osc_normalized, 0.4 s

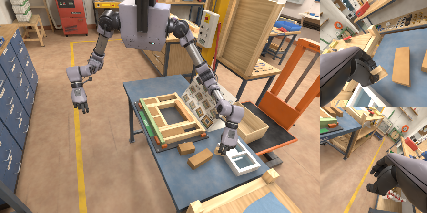R 400 -292 161, -1 0 -100, 87 50 -1, 29, tips 15 25 124, 22 69 126, 5 68 125, -11 40 66, -27 38 60. L 530 529 115, 0 0 -100, -98 18 0, 14, tips 15 -33 124, 22 -61 125, 5 -61 125, -12 -43 55, -28 -40 51. Base. Camera 1171 200 894, -77 -4 -64, -11 99 8

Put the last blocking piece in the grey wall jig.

[0.000, 0.000, 0.000, 0.000, 0.000, 0.000, 0.40, 0.000, 0.000, 0.000, 0.000, 0.000, 0.000, 0.000, 0.000, 0.000, 0.000, 0.000, 0.000, 0.000, 0.000, 0.000, 0.000, 0.000, 0.000, 0.000, 0.000, 0.000, 1.00, 0.000, 0.000, 0.000, 0.000, 0.000, 0.000, 0.000, 0.000, 0.000, 0.000, 0.000, 0.000, 0.000, 0.000, 0.000, 0.394, -0.612, 0.376]
